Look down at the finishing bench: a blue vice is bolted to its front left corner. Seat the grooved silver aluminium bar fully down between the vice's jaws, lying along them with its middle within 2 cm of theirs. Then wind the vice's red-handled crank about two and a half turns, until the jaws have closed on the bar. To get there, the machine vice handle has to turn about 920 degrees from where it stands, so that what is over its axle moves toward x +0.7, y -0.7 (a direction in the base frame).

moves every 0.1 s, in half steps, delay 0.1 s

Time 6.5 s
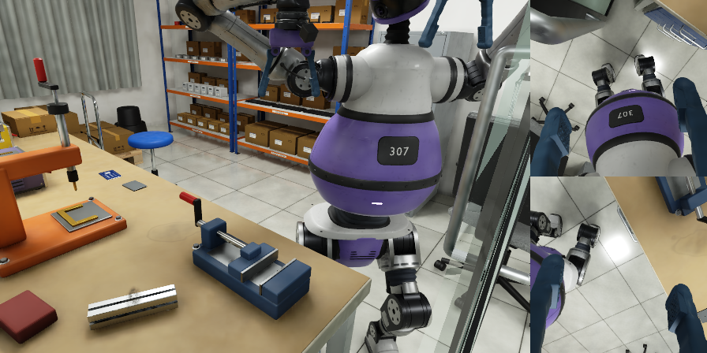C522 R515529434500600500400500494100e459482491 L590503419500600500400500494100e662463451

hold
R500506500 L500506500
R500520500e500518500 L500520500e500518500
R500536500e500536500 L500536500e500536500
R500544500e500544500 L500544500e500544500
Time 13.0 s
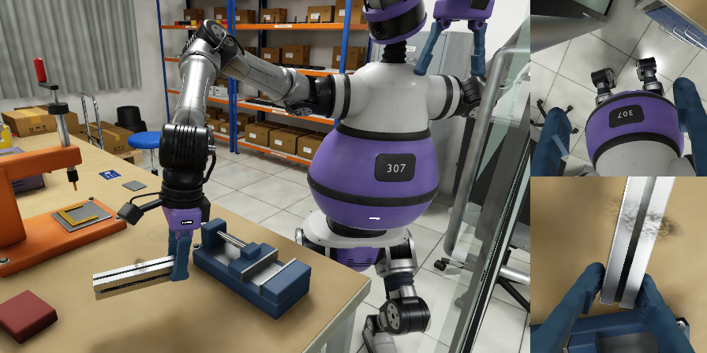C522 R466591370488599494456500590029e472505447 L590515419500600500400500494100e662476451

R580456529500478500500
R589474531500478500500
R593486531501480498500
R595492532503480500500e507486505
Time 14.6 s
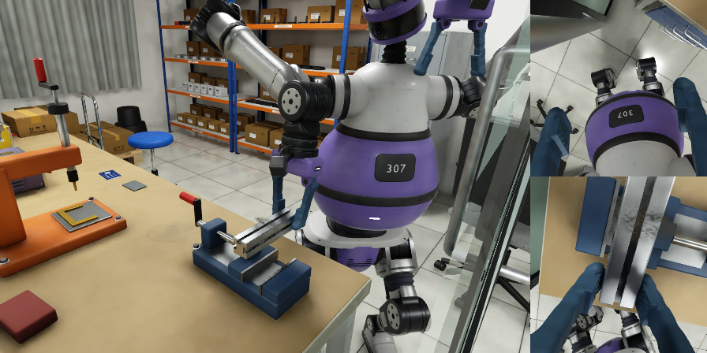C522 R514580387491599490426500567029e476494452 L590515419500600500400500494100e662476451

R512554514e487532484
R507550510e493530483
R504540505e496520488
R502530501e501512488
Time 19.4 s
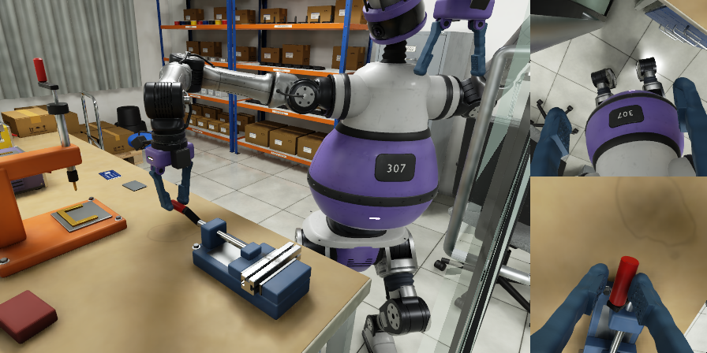C522 R454584409500600500567500574022e448523490 L590515419500600500400500494100e662476451

R476542475
R486548485
R495554494
R503550502
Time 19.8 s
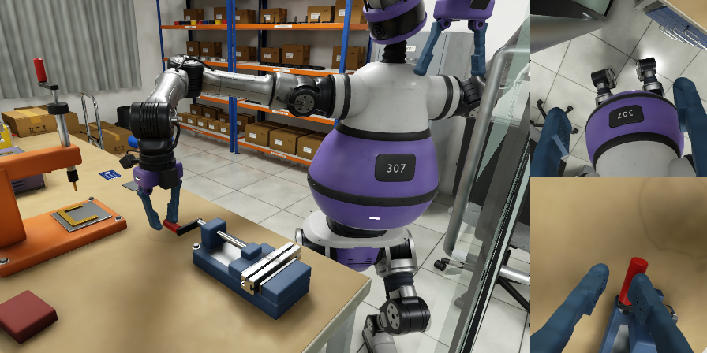C522 R450593405500600500567500574022e448525484 L590515419500600500400500494100e662476451

R511538512
R518526523e492534521
R526518526e495510524
R528518527e501476516
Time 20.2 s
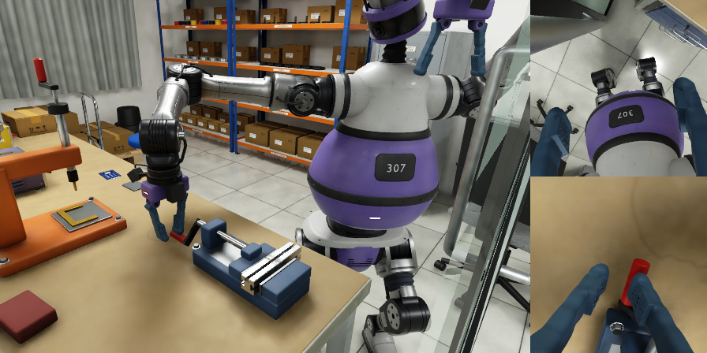C522 R452600408500600500567500574022e447530486 L590515419500600500400500494100e662475451

R525530530e503468510
R527536531
R529532532
R532520537501500498488
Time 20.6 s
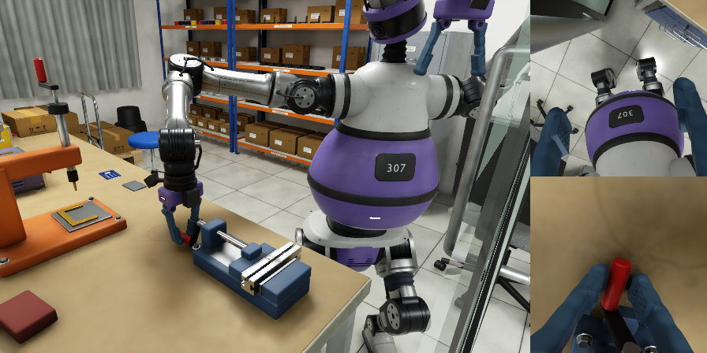C522 R458607414499600500567501574022e448525489 L590515419500600500400500494100e662475451

R536504540
R537488541
R533470536
R526458528
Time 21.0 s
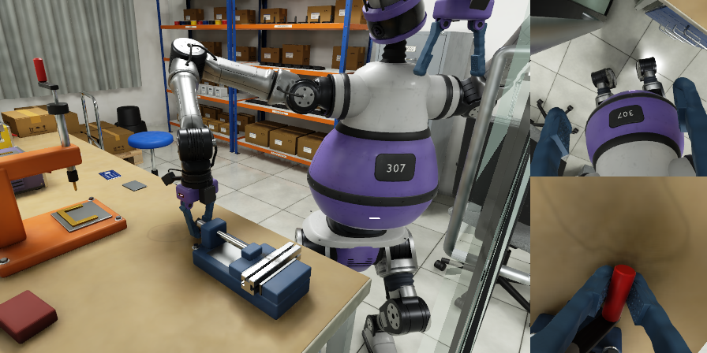C522 R466607423500600500567500575011e449515491 L590515419500600500400500494100e662475451

R518454520
R509450509
R498444499
R489442488
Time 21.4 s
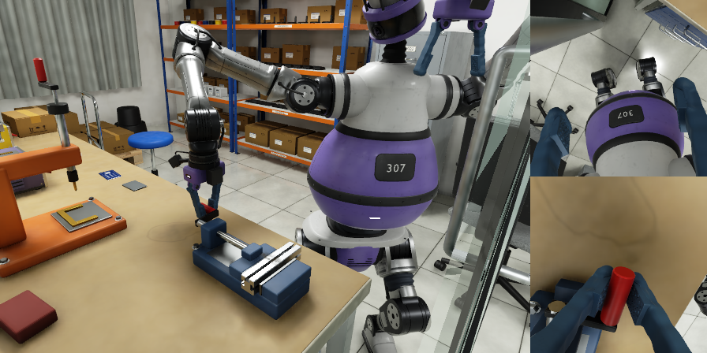C522 R468596426500600500567500574011e453505496 L590515419500600500400500494100e662475451

R482444477
R473448469499500502511
R464456460
R468464463
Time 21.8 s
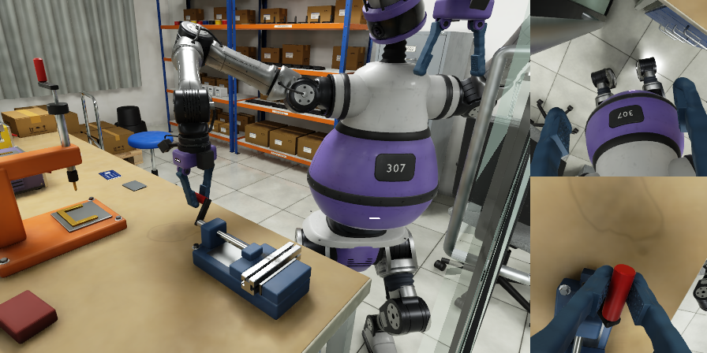C522 R464587421500600500567500575012e453505496 L590515419500600500400500494100e662475451

R482478480
hold
R498484496
hold
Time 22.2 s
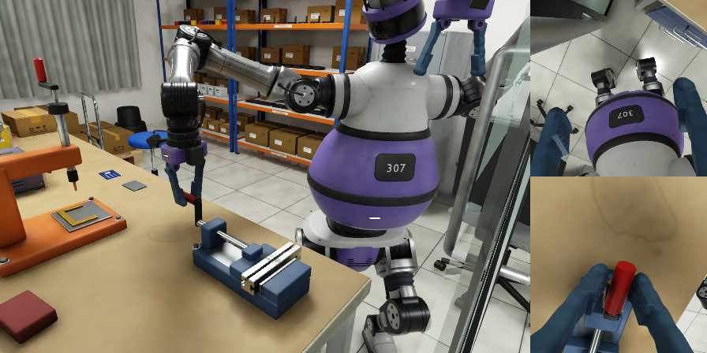C522 R461583417500600500567501575022e452507494 L590515419500600500400500494100e662475451

hold
hold
hold
hold
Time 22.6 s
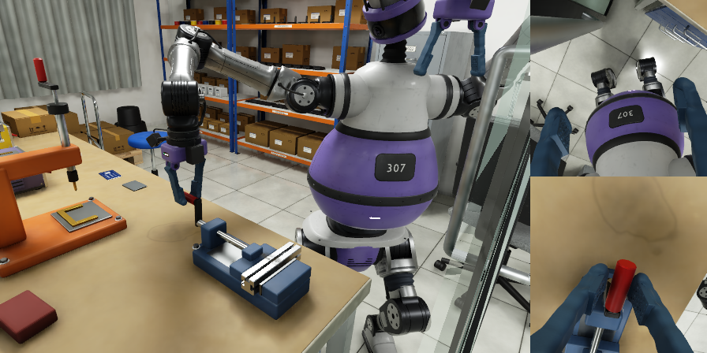C522 R461583417500600500567500574022e452507494 L590515419500600500400500494100e662475451

hold
R482498480
R464496460
R457506453
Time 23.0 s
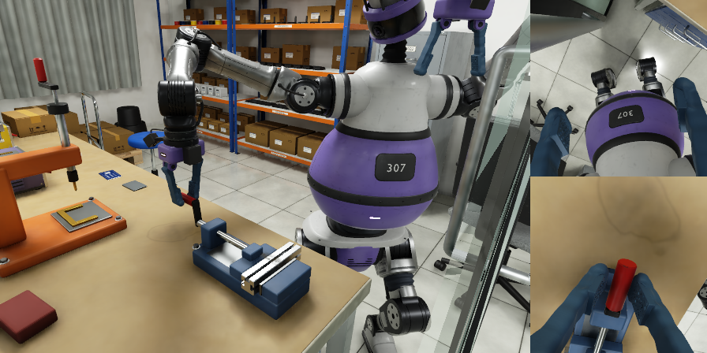C522 R458583414500600500567500575023e452508493 L590515419500600500400500494100e662475451

R460520457
R468534465
R477544474
R486552485
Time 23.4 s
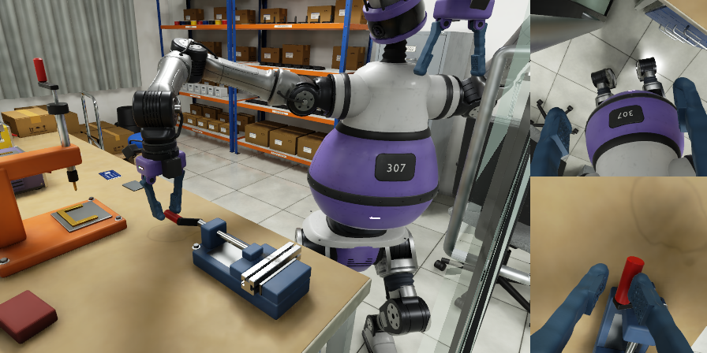C522 R451588406500600500567500574022e450515485 L590515419500600500400500494100e662475451

R496554495
R505548506
R514538515500500500500
R523526526e497500518
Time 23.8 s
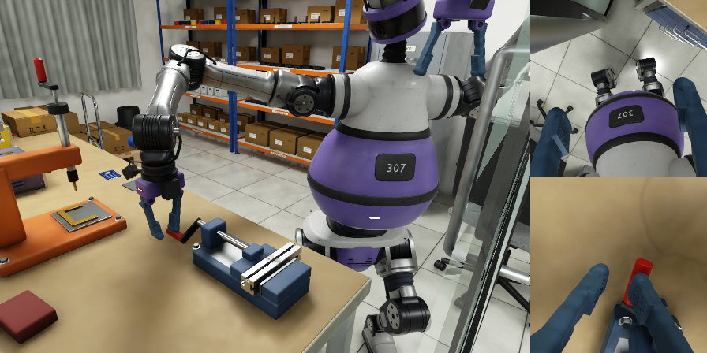C522 R450598406500600500567500574022e450519482 L590515419500600500400500494100e662475451

R530520534e498494523
R530528534
R528536530
R529534532
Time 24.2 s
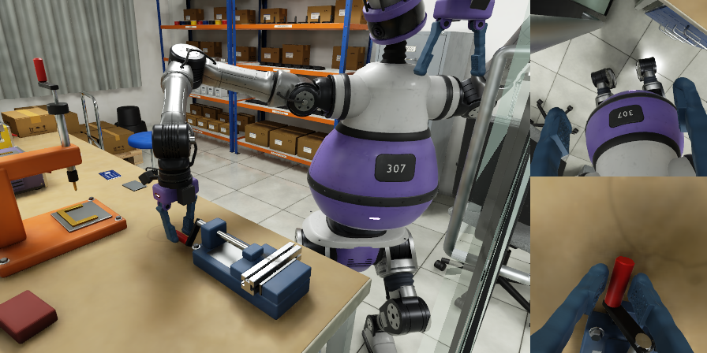C522 R457604412500600500567500574022e449519486 L590515419500600500400500494100e662476451

R531524536500500500488
R536510540
R537494541
R535476537
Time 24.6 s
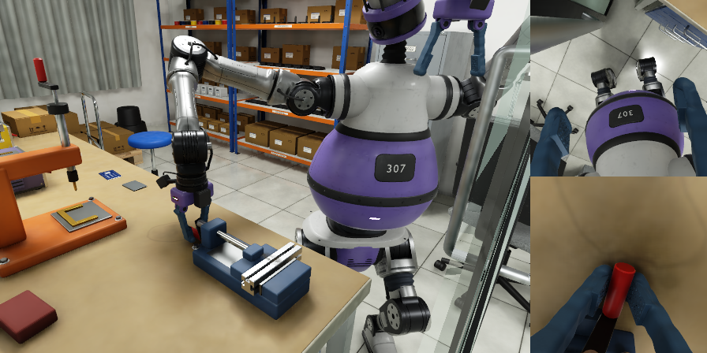C522 R463609420499600500567501575014e450514488 L590515419500600500400500494100e662476451

R529462532
R521454522
R512450514
R502446501
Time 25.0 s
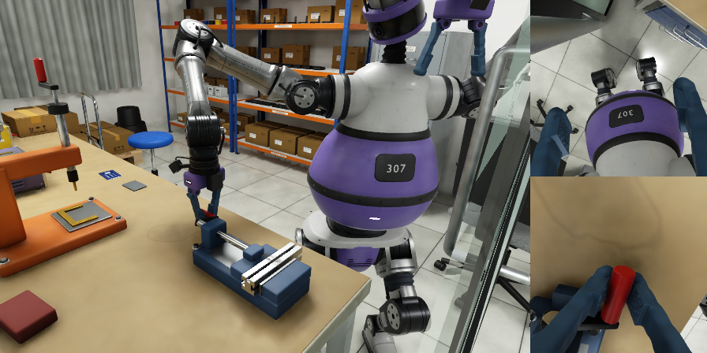C522 R469599426499600499567501574011e454503494 L590515419500600500400500494100e662476451

R491442491
R482442480
R476446471500500500511
R468454463
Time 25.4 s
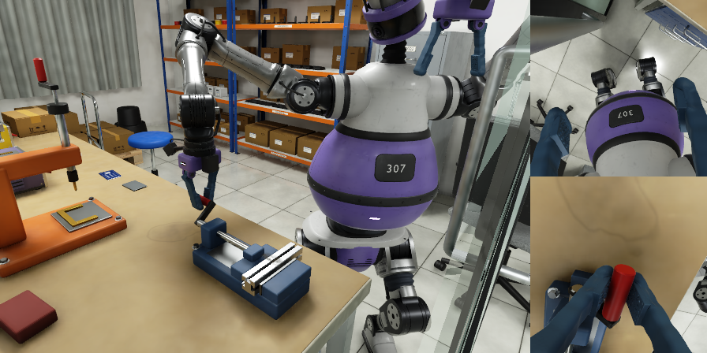C522 R465588422500600500567500574012e455501495 L590515419500600500400500494100e662476451

R464462457
R459478454
R456492452
R457508453
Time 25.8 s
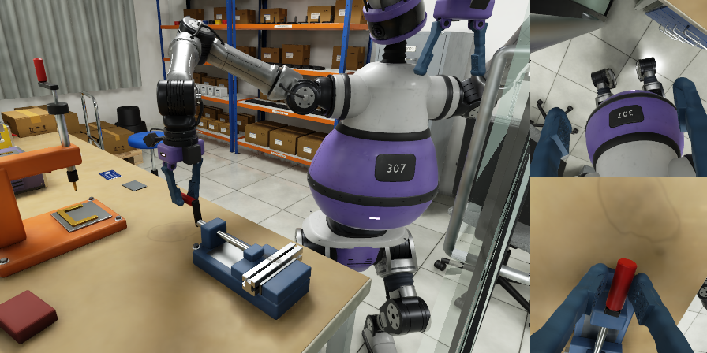C522 R458583414500600500567500574023e454503491 L590515419500600500400500494100e662476451

R461522458e496522458
R470534466e497520463
R478544475
R486552485
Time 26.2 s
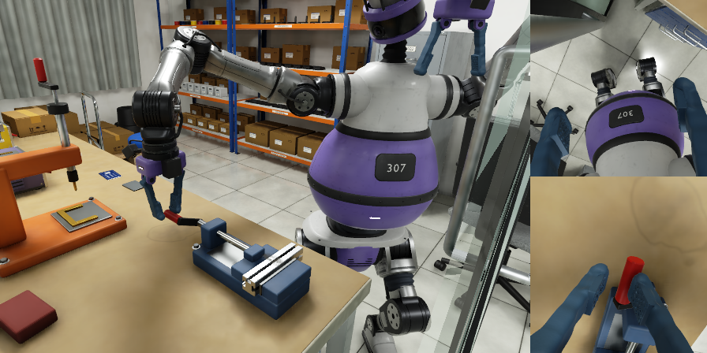C522 R451588406500600500567500574022e453508483 L590515419500600500400500494100e662475451

R493554495
R505548506
R514538515
R525526527
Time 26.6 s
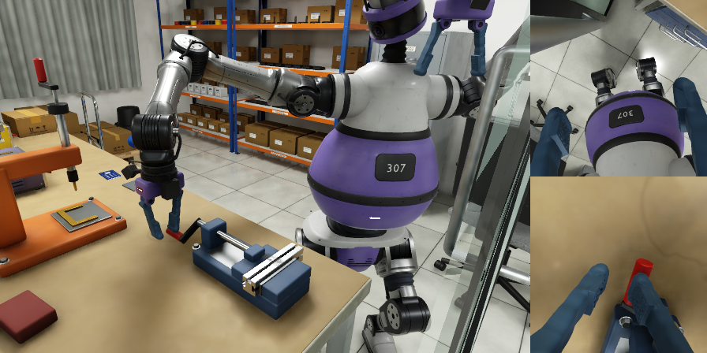C522 R450598406500600500567500574022e452513480 L590515419500600500400500494100e662475451

R532522535
R530528534
R528536530
R528534530
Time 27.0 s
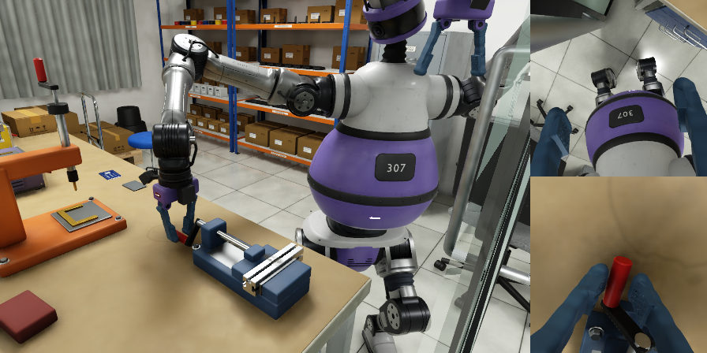C522 R457605413499600499567501574023e451513484 L590515419500600500400500494100e662475451

R532526535
R529510532
R523498526
R518494520
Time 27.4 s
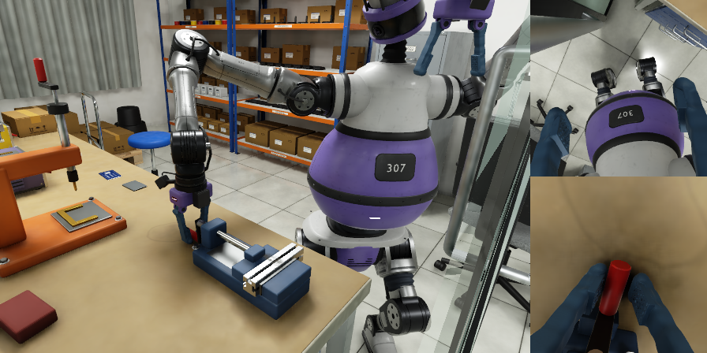C522 R463609419500600499567501574023e452511486 L590515419500600500400500494100e662475451

R513492516
R507492510
hold
hold
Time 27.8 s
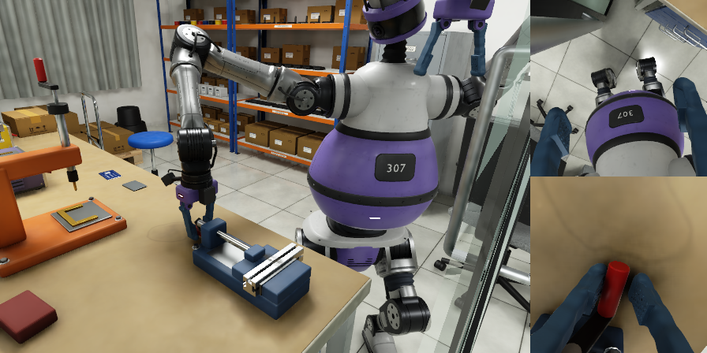C522 R465608422500600500567500574023e453508487 L590515419500600500400500494100e662475451

R498496499500500500522
R498492496
R498480496
R497466498500500500518
R498450499
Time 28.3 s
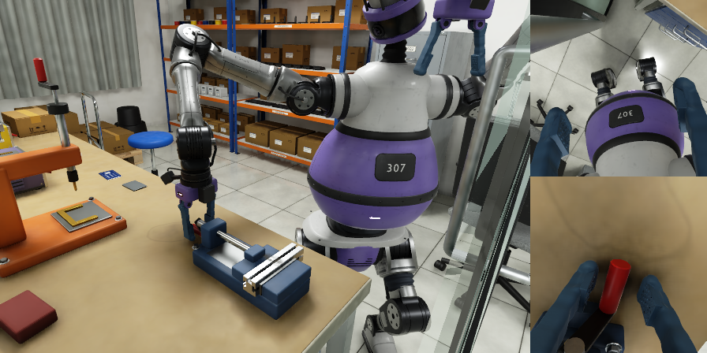C522 R465606421500600500567500574045e453507487 L590515419500600500400500494100e662475451

R500434500502500501515
R500422500
R500416500500500500513
R500420500
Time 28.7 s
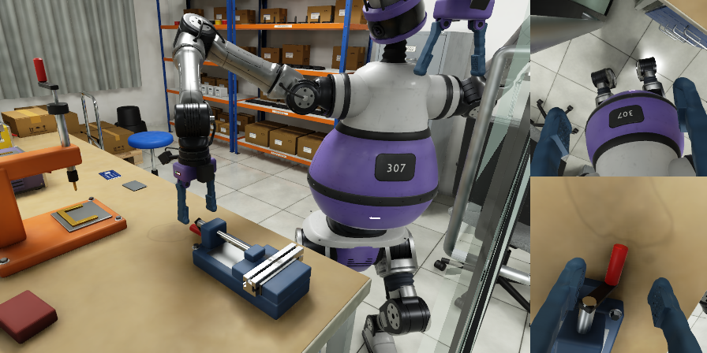C522 R464593421499600500567500575064e456500491 L590515419500600500400500494100e662475451

R500432500501500498505
R500448500
R500464500
R500482500
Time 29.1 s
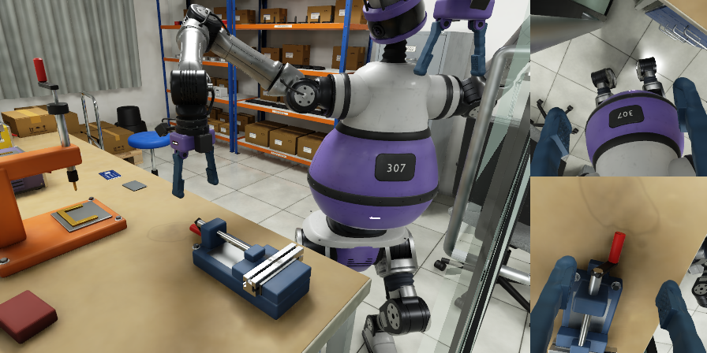C522 R465577421500600500567500575080e458495496 L590515419500600500400500494100e662475451

hold
hold
hold
R500500500
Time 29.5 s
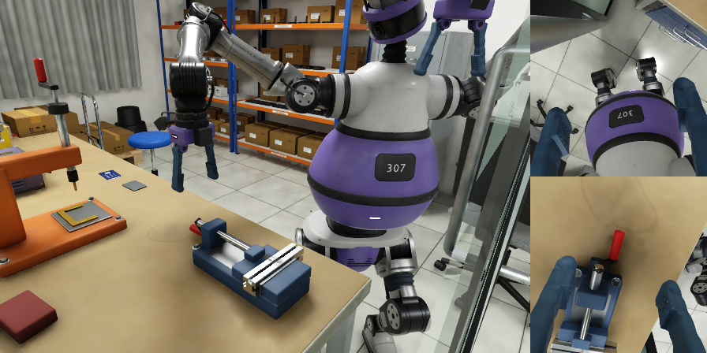C522 R465575421500600500567500574080e459494497 L590515419500600500400500494100e662475451

hold
hold
hold
hold
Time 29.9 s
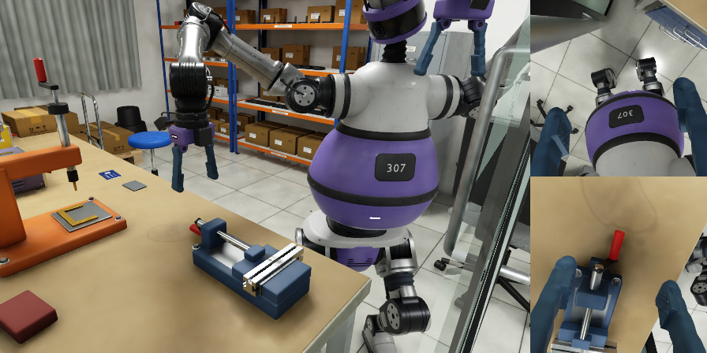C522 R465575421500600500567500574080e459494497 L590515419500600500400500494100e662475451

hold
hold
hold
hold
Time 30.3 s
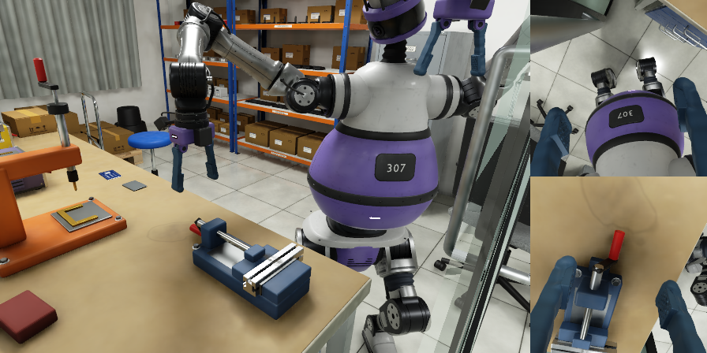C522 R465575421500600500567500574080e459494497 L590515419500600500400500494100e662475451

done
